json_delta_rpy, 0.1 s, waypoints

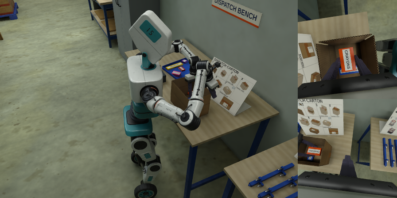R 432 -246 1200, 40 11 -91, 26 -97 0, 0. L 399 -5 1028, 5 -17 -98, -96 -27 0, 57. Base. Camera -69 -1260 2074, 8 77 -64, 99 -13 -3

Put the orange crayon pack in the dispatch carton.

{"right": {"position": {"x": -0.4, "y": 0.4, "z": -0.5}, "grip": 0.01}, "left": {"position": {"x": -0.8, "y": 0.4, "z": -83.2}, "rotation": {"roll": 0.1, "pitch": -0.1, "yaw": 1.2}, "grip": 0.37}, "base": {"forward": -0.3, "left": 0.1, "turn_left": 0.0}}
